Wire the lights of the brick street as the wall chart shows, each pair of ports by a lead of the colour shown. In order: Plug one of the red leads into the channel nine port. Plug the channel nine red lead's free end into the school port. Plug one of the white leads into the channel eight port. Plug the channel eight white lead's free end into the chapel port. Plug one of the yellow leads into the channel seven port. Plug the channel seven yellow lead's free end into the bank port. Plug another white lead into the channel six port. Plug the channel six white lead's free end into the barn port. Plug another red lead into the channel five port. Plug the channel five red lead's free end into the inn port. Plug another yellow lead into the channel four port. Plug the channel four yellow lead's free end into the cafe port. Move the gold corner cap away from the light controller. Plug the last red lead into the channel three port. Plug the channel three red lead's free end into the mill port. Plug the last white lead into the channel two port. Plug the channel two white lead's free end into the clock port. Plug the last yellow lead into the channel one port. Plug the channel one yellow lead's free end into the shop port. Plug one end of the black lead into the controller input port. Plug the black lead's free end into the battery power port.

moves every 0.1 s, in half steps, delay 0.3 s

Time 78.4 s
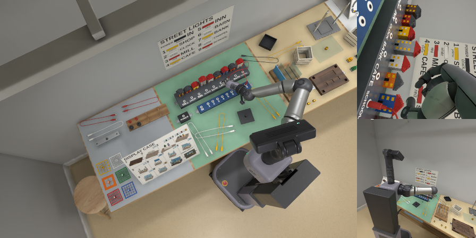C574 R541891422494567574404476515011t514523590i515556591m506537562r492534555e630826382

hold
hold
B498501495
B491505482
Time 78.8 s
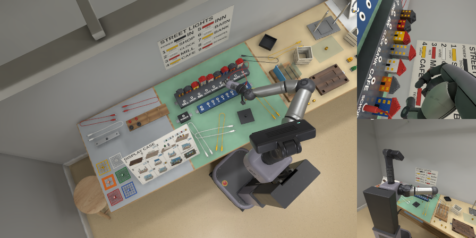C574 R541888420493569572404476515011t514523590i515556591m506537562r492534555e632825381

B483510465
B476514450
B473517441
B473517440
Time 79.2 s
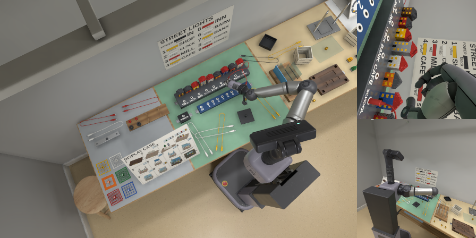C574 R546889420496570572405476518011t514523590i515556591m506537562r492534555e634825378

B476515447
B482511461
B490506479
hold
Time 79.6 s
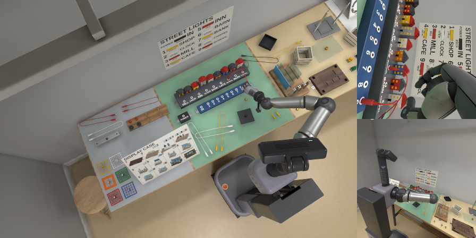C574 R573888409508569572409475534011t514523590i515556591m506537562r492534555e652825355

hold
hold
hold
hold
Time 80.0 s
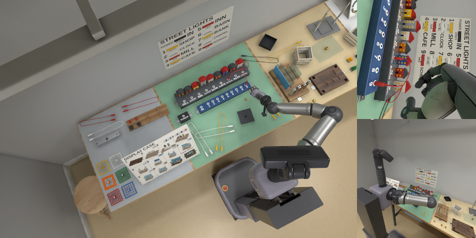C574 R581888405512569571411475539011t514523590i515556591m506537562r492534555e658825344

hold
hold
R498500498
R492500492498496500500
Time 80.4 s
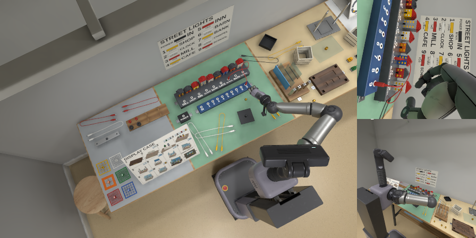C574 R581888405512569571411475539011t514523590i515556591m506537562r492534555e658825344

R485504483494488500500
R470508467488478501500
R454514452482468501500
R441520437476458499500
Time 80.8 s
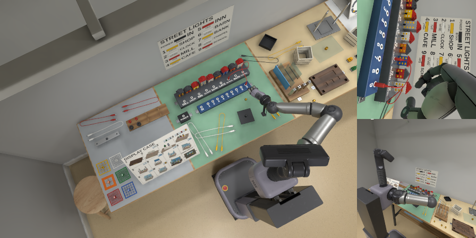C574 R580888405511570571411476538011t514523590i515556591m506537562r492534555e658825344

R431522429472450497500
R427524425468446497500
R426524422466446494500
R424524420464446492500
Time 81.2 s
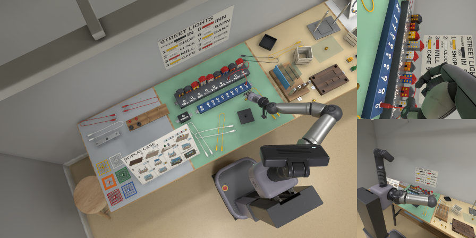C574 R573891396499577564405479523011t514523590i515556591m506537562r492534555e658825345

R424524420465448488500
R424524420465448486500
R426524422463450482500
R426524420463450480500
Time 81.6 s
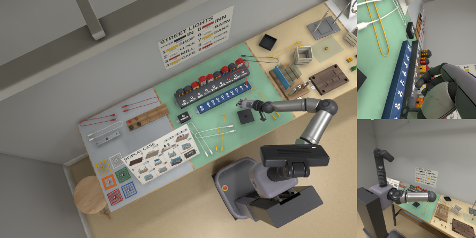C574 R562895385486586548401484500011t514523590i515556591m506537562r492534555e651819350

R426524420463452478500
R422526418461456476500e323456512
R420528414459464474500
R414530410457474472500
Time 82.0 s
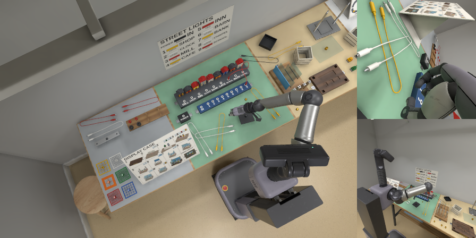C574 R548901369484596522405491470011t514523590i515556591m506537562r492534555e630808358

R410530406455482470500
R408530402455490470500
R409532400453496470500
R409532400455498470500
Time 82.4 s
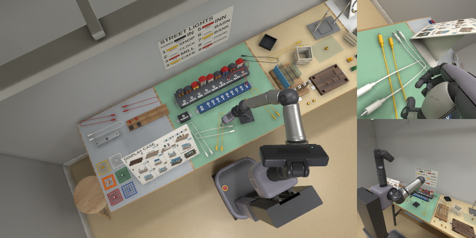C574 R535906355497600496411496454011t514523590i515556591m506537562r492534555e601803359

R410532404455500472500e384572449
R416528410459500474500
R426526418465500478500
R441520433473500485500e457572472
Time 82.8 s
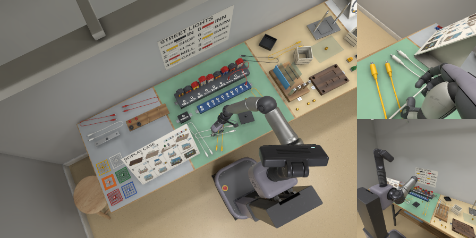C574 R521911338515594471412499452011t514523590i515556591m506537562r492534555e577809353

R456516448478500489500
R472510467484500493500e492548492
R481506479e500534498
Re502520502
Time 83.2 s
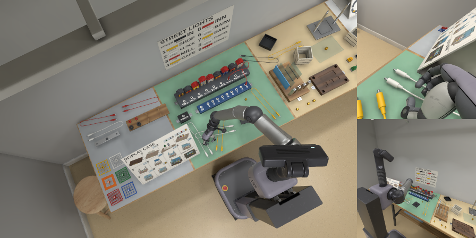C574 R509915324527584453413501451011t514523590i515556591m506537562r492534555e563821345

hold
hold
R500498498500500500500
hold
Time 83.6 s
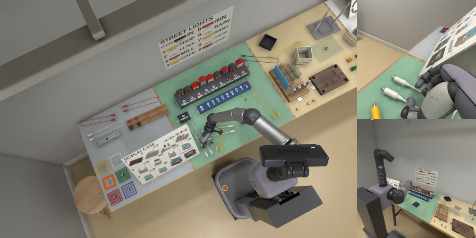C574 R506916321529581449413500451011t514523590i515556591m506537562r492534555e562828344

hold
R502504494
R507508488
R513514477
R519520469
R522526467
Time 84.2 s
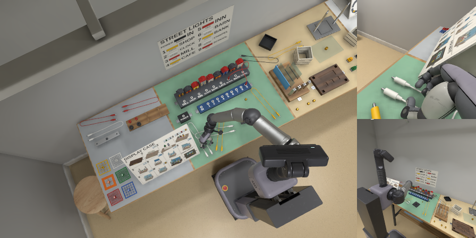C574 R506916320529581449413500451011t514523590i515556591m506537562r492534555e562828344

R519528469
R515528477
R509526482
R507520488
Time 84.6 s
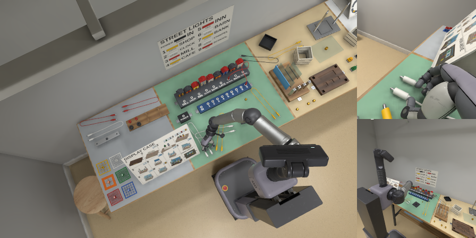C574 R509920316529581449413500451011t514523590i515556591m506537562r492534555e563829344

R504514492
hold
R500506498
Rm500500501
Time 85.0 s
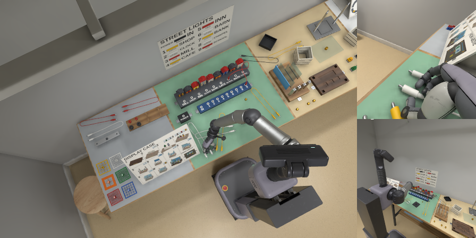C574 R511924313529581449413500451011t514523590i515556591m506537562r492534555e563832344

Rt500505500i500496500
hold
Ri501496500
Ri500496500
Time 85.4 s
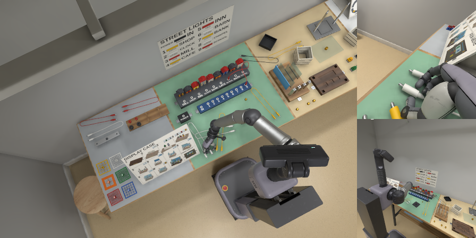C574 R511924313528581449413500451011t515523590i515556591m506537562r491534555e563832344

Ri500496501
Rt499498500i500496500
Rt499497500i500497500
R502504498t500506497i501493496m500500499r500501500
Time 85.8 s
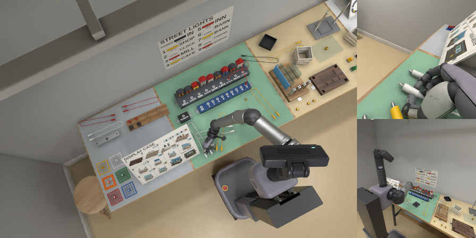C574 R511924313528581449413499451005t515527590i515551591m506537562r491533555e563832344

Rt502515492i503487491m500500497r500501498
Rt503521487i504483487
R502500498t503519489i504484489m500500497r500500498
R502492498t503520489i504483489m500500497r500500498
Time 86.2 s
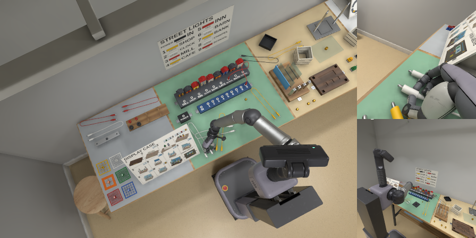C574 R511924313528581449413499451002t515527590i516547591m506537562r491534555e563832344

R502476498t502519489r500500498
R502456498t502518490i504484489m500500497r500500498
R500448498t501513493i503487492r500500498
R500452498t501509496i502491495m500500497r500500498
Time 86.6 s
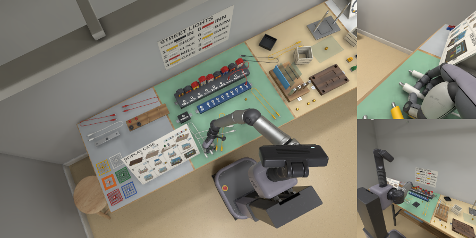C574 R511924313528581449413500451000t515529589i516547590m506537558r491534553e563832344

R500466498t501508496i502492496r500501498
Rm500500498r500501498
Rm500501498r500501498
hold
